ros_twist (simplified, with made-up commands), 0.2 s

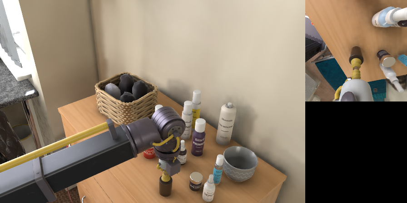R 444 -644 59, 0 0 -100, 64 -76 0, 40. Camera -77 -673 667, 82 10 -56, 13 -99 0

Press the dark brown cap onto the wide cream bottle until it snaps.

twist: {linear: {x: -0.001, y: -0.001, z: -0.029}, angular: {x: 0.00, y: 0.00, z: 0.00}}
gripper: {position: 0.040}
